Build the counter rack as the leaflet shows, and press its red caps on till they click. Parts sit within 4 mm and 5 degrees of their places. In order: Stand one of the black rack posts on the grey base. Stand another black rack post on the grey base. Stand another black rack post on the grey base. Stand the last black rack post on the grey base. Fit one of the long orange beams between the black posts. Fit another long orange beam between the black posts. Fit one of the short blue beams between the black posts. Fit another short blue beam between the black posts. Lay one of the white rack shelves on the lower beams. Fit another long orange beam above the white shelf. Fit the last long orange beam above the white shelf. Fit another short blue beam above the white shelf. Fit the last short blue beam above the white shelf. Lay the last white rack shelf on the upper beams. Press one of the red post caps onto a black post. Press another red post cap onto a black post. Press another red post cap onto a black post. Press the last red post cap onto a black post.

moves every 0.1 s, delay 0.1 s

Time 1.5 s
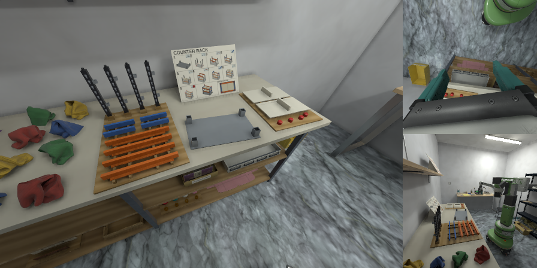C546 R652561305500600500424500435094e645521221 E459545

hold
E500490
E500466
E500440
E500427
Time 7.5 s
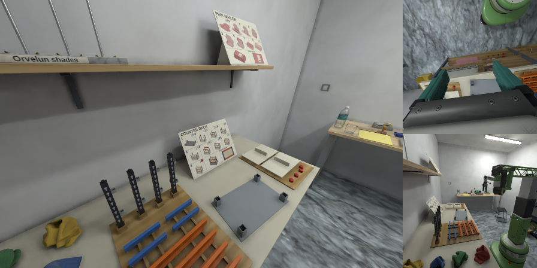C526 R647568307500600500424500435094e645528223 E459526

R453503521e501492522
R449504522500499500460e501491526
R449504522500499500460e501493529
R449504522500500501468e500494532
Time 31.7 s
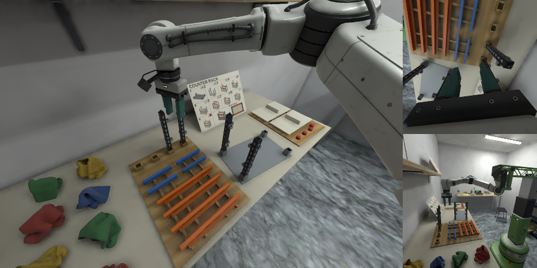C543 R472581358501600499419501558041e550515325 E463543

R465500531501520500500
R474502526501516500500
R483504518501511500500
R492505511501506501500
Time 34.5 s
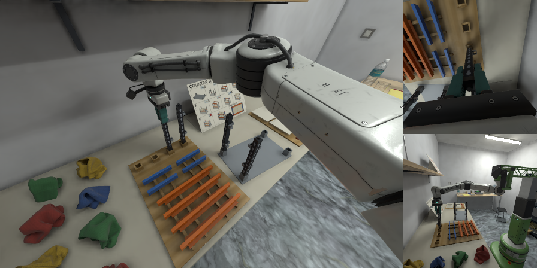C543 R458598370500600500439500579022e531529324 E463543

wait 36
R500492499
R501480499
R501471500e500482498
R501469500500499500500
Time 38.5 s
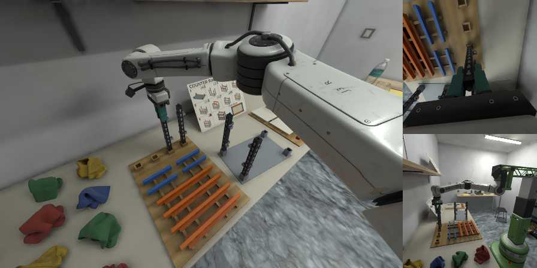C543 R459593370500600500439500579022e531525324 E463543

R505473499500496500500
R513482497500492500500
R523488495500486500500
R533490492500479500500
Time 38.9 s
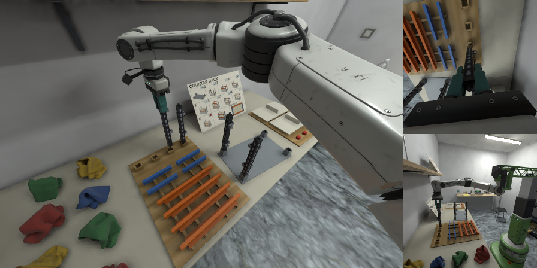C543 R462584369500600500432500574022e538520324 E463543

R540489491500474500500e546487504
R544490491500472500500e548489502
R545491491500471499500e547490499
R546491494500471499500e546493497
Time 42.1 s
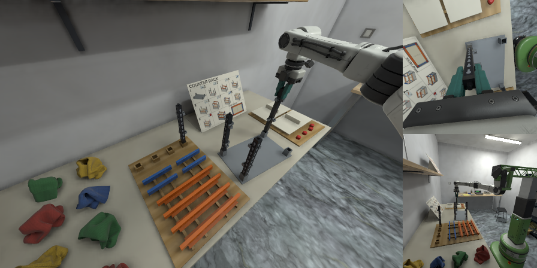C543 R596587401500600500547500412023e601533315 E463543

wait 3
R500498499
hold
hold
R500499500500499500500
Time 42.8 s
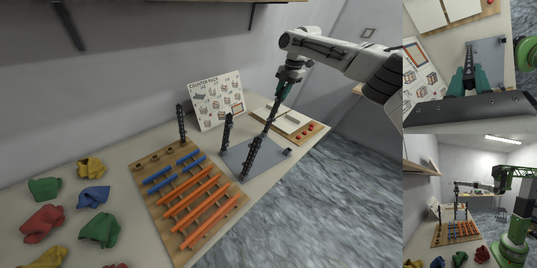C543 R596587401500600500547500411023e602532315 E463543

hold
hold
R499501499501501500500
R498504499
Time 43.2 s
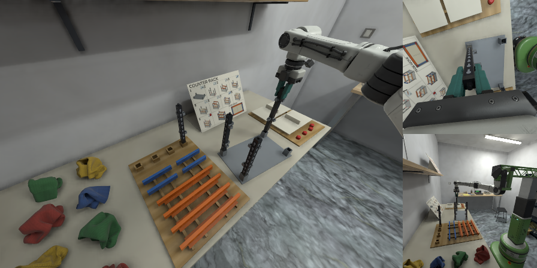C543 R596587401500600500547500412023e602533315 E463543

R499506499
R500507500
R501511500
R500515500
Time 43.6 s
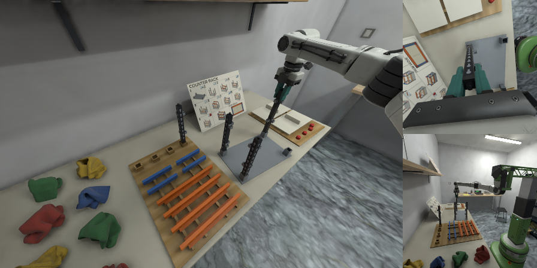C543 R596590401500600501547500411023e602535315 E463543

R499518500e501507499
R500516499e501505501
R501513500
R501509500
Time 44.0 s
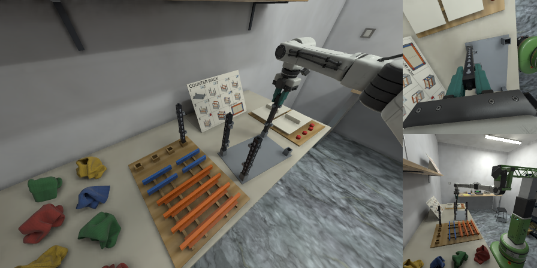C543 R595597401500600501547501412023e603537315 E463543

R500504500
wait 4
R500500500
hold
hold
R500500500500500500510
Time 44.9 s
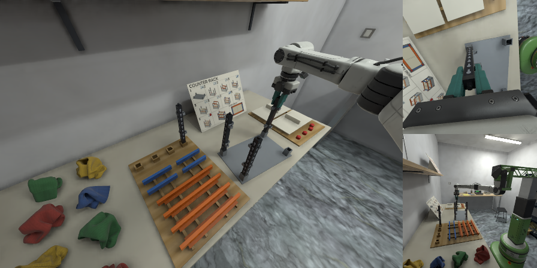C543 R596599401500600500547500411023e603538315 E463543

hold
hold
hold
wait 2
R500492499
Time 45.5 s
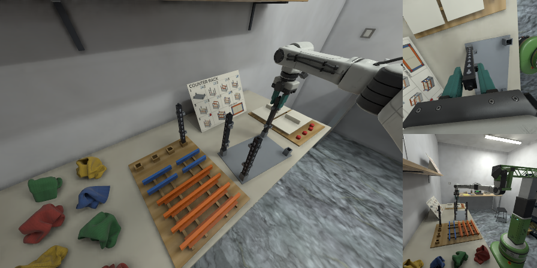C543 R596599401500600500547501411033e602538315 E463543

R500478499
R500466500
R499462500
R490464497500500500508e500479498
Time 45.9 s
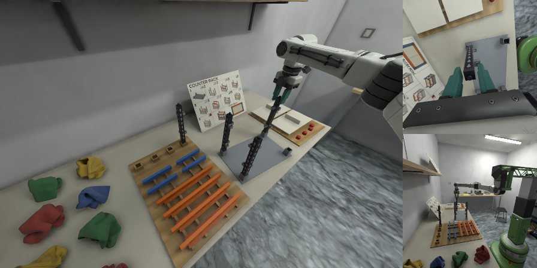C543 R596589401500600501547501411033e602532315 E463543

R477471493e502482498
R464480488500502500500e504487498
R456488485500505500500e504491497
R452494482500509500500e502493499
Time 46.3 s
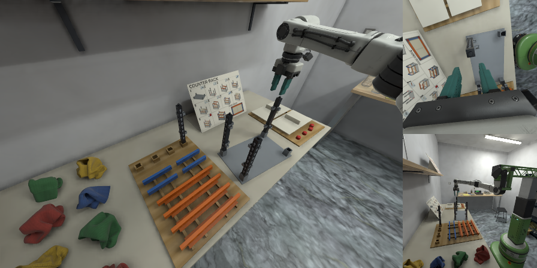C543 R584579398500600501545501410041e604527313 E463543

R449498481499512500500
R447500480499514501500
R446503479500515501500e494499504
R447504479500515500500e491499505
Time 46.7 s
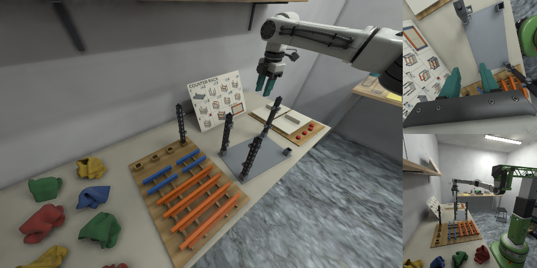C543 R563578390500600501528500404041e603526314 E463543

R447504479500516500500e487498507
R447504479500517501500e485499508
R447504479500517501500e482499509
R447505480499517500500e478500510
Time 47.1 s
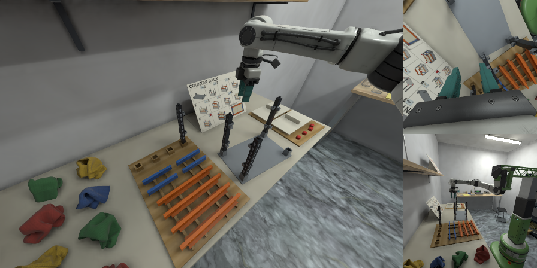C543 R540580381500600501504501400041e596525317 E463543

R447505481499517500500e473500512
R446504483500518500500e469497512
R446503486500520501500
R444502490500521501500
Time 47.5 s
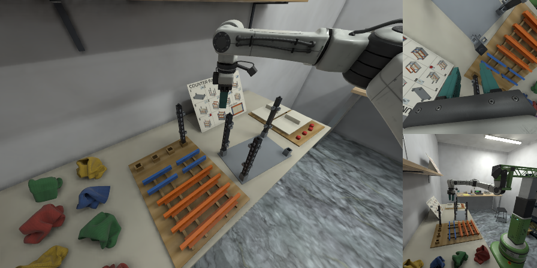C543 R517582374501600500479501402041e584524322 E463543

R443501495500522501500
R444499503500524500500e449499509
R447496513500527500500e443496506
R453495520500526500500e441498503
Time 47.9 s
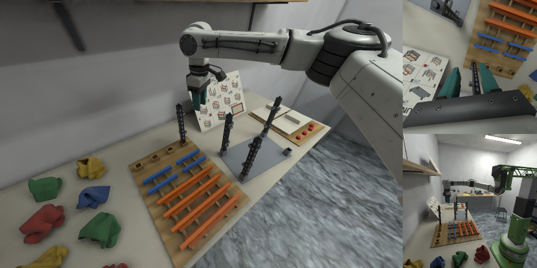C543 R493582373500600500447500415041e562524327 E463543

R460496522501523500500e444502500
R469499519501519501500e454502498
R480502514501513501500e467503498
R490503509501507500500
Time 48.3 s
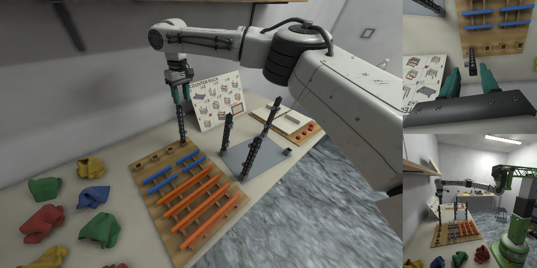C543 R477581381500600500423500436041e542525326 E463543

hold
R500500501
hold
R500500500
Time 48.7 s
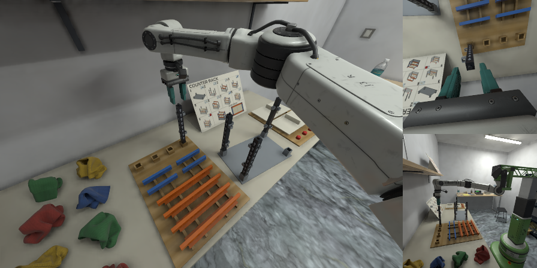C543 R476582383500600500421501439041e540526326 E463543

R500506500
R500516500499500501500
R499526500
R499531500
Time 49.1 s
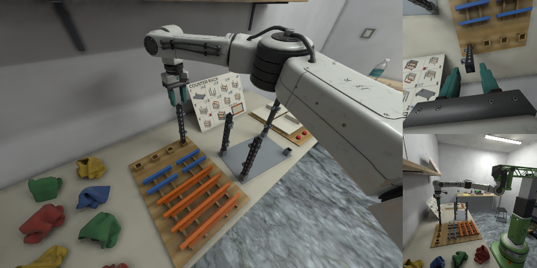C543 R475588383500600499421499439041e540529326 E463543

R500529499
R501521500
R501512500500500500460
R500505500500500500460
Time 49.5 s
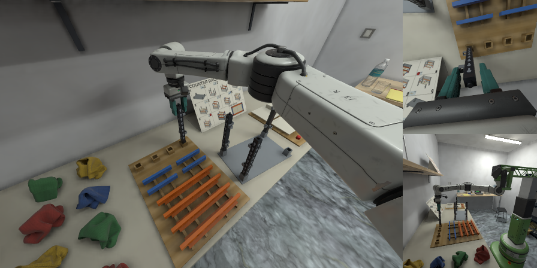C543 R475598383500600499421499439041e540535327 E463543

R500501500500500500460
hold
R500499499500500500463
hold
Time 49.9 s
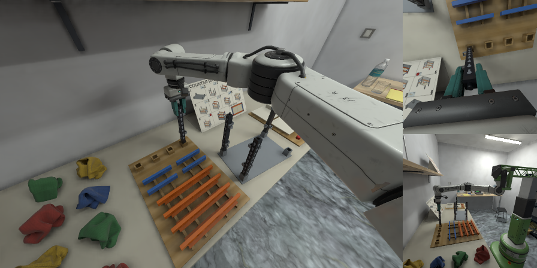C543 R475598383500600499421499439024e540535326 E463543

hold
hold
R500493500e499494500
R500481500e500486499
R500471500
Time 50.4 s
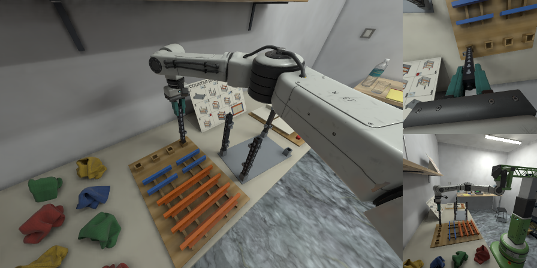C543 R475597383500600499421499439023e540533326 E463543

R501467500
R507472494
R517480485
R528488477e546487503
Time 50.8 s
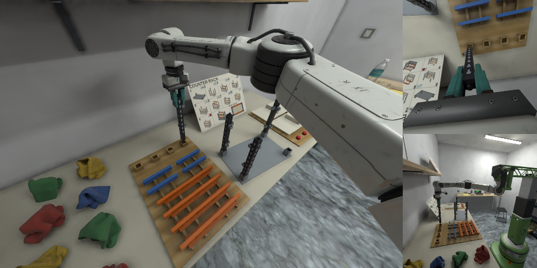C543 R477585381500600500421499439023e546527327 E463543

R536490470e556486500
R541491465e558488497
R542492464e557491493
R543494465499499500500e555491489
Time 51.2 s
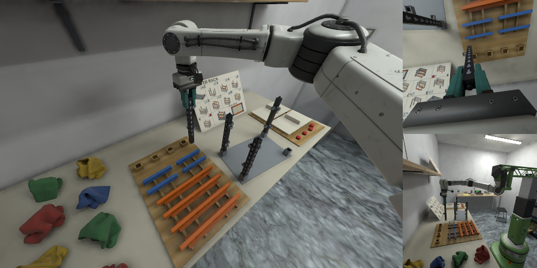C543 R492581368500600500421500439023e570522325 E463543

R545495469499497500500e552491486
R548494473500494500500e551493483
R550495477500491499500e549496481
R552496482499488499500e548497478
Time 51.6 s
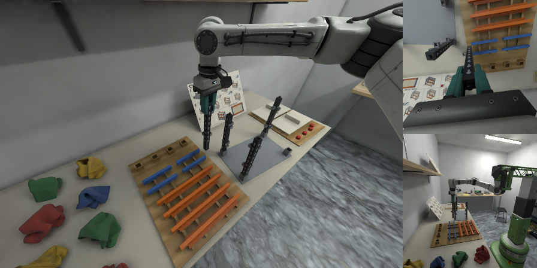C543 R512578356500600500425500434023e592519318 E463543

R553496487499485500500
R554497492500483500500
R554497496500481500500
R555498500499479500500e537506473
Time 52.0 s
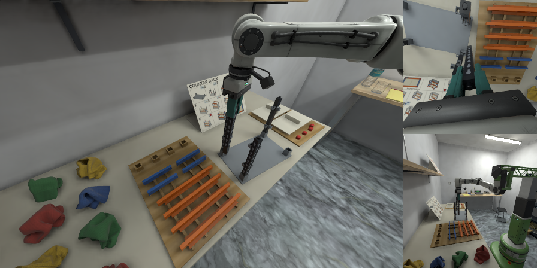C543 R534577351500600500441500419023e611520307 E463543

R555498503500478500500e533506473
R554498505500478499500e530506473
R554499506500477499500e526508475
R554500508500477500500e524508475
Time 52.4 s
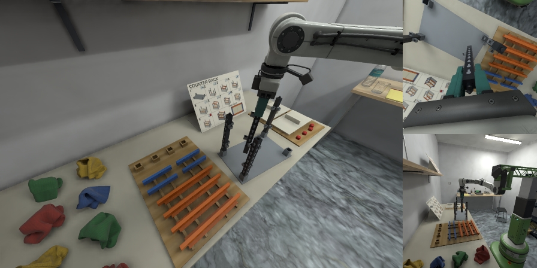C543 R557577352500600500470500405023e624523296 E463543

R554501509500478500500e521507476
R554502510500479500500e517507479
R553502512500479500500e514508482
R553503513501479500500e511509486
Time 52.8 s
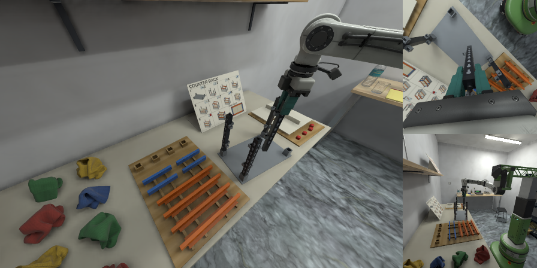C543 R580577356500600499502499400023e632527286 E463543

R552505514501479499500e509508488
R551506515500480499500e506509492
R549507515500480500500e504506494
R542508513500483500500
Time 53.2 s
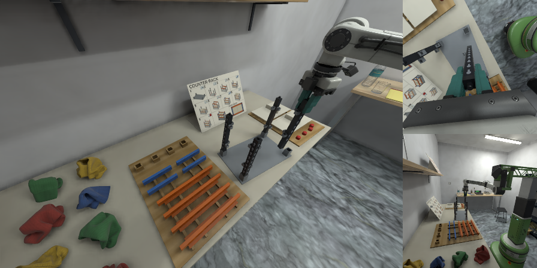C543 R605581363500600500535500406023e635531283 E463543

R533509510501487500500
R521511507501491500500
R510514503
R502512501500499499500
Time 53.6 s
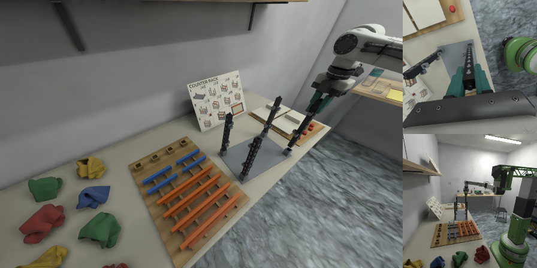C543 R615584366499600500547501412023e635534282 E463543

R499507500
R499501500
hold
hold
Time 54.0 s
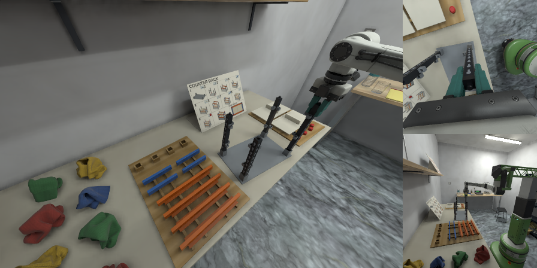C543 R615587366500600500547500412023e635535282 E463543

R499500499
R498502499
R499505499
R500507499
R500511499
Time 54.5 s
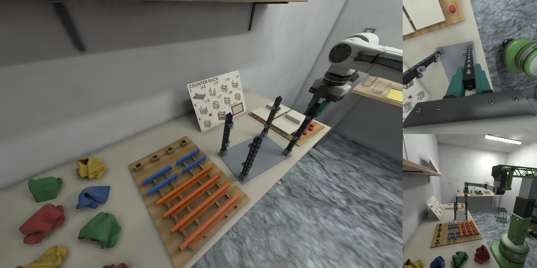C543 R614589366500600500547500412023e635536282 E463543

R500515500
R500518500e500508500
R500517500e500505500
R500513500e500507499
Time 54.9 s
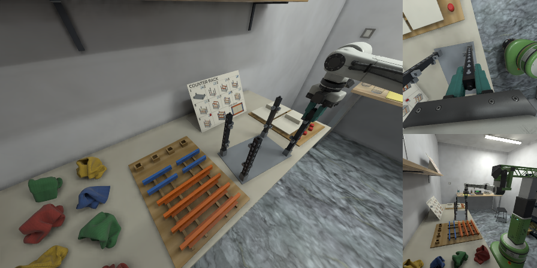C543 R614596366500600500547500412023e635540282 E463543

R500509500e500507499
R500504500e500501500
hold
hold
